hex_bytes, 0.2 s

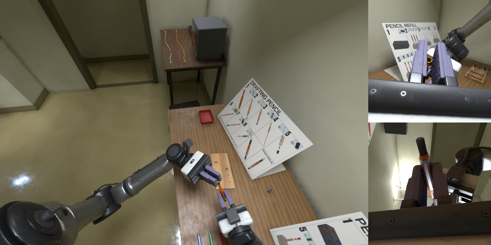R 137 574 135, -22 25 94, -92 26 -28, 12. L 96 481 165, 69 -36 -63, -65 8 -76, 11. Base. Camera 751, 0 78 63, 100 0 0

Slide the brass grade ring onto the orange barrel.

800800800800800800FFF7D37FF7F3800800800FFF800800800
